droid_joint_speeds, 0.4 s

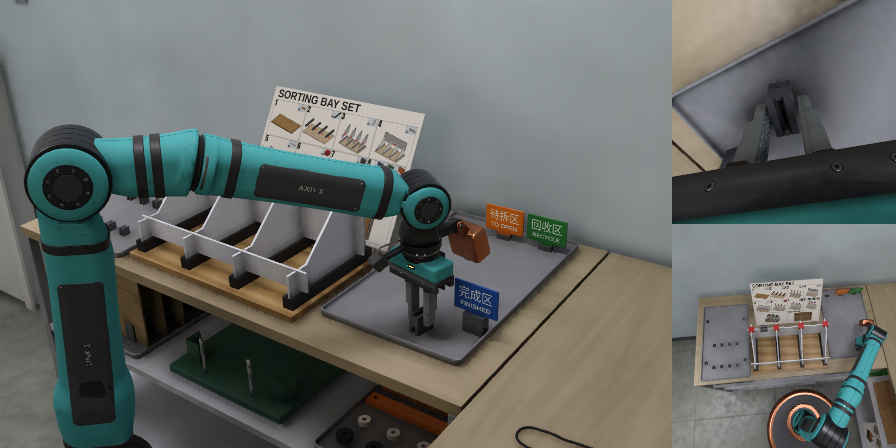R joints 51 -2 109 0 72 -28, 420 -442 38, 0 0 -100, 39 92 0, 27. Base. Camera -730 -896 827, 79 42 -44, 45 -89 -5

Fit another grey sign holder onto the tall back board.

[0.00, -0.01, -0.03, 0.00, 0.04, 0.00, 1.00, 0.000, 0.000, 0.000]
